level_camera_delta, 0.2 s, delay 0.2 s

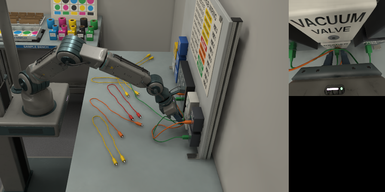R 201 907 1079, 57 82 3, 5 0 -100, 25. Base. Camera 968, 3 59 81, 100 -4 0

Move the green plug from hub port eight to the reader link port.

R476474500500500500501 B500500500
